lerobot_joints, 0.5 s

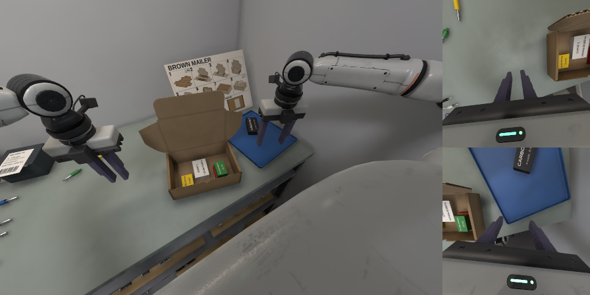R joints 115 81 -117 116 90 -85 58, 381 -399 113, 4 -1 -100, -41 -91 0, 73. L joints 103 23 -107 86 103 -79 44, 499 98 123, 0 0 -100, -27 -96 0, 24. Torso joints 399. Base. Head -31 48. Camera 137 -41 516, 57 -34 -74, -52 -86 0
{"right_j1.pos": 114.5, "right_j2.pos": 81.4, "right_j3.pos": -116.9, "right_j4.pos": 116.0, "right_j5.pos": 90.4, "right_j6.pos": -84.8, "right_j7.pos": 58.0, "right_grip.pos": 57, "left_j1.pos": 102.9, "left_j2.pos": 23.2, "left_j3.pos": -106.9, "left_j4.pos": 86.4, "left_j5.pos": 103.1, "left_j6.pos": -79.2, "left_j7.pos": 44.5, "left_grip.pos": 19, "t1.pos": 398.9, "forward.pos": 0.0, "left.pos": 0.0, "turn_left.pos": 0.0, "pan.pos": -31.0, "tilt.pos": 48.1}

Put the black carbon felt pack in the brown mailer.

{"right_j1.pos": 109.6, "right_j2.pos": 69.0, "right_j3.pos": -118.5, "right_j4.pos": 89.0, "right_j5.pos": 95.7, "right_j6.pos": -78.5, "right_j7.pos": 45.6, "right_grip.pos": 57, "left_j1.pos": 103.1, "left_j2.pos": 23.2, "left_j3.pos": -106.8, "left_j4.pos": 86.5, "left_j5.pos": 103.1, "left_j6.pos": -79.4, "left_j7.pos": 44.6, "left_grip.pos": 19, "t1.pos": 397.3, "forward.pos": 0.0, "left.pos": 0.0, "turn_left.pos": 0.0, "pan.pos": -31.0, "tilt.pos": 48.1}
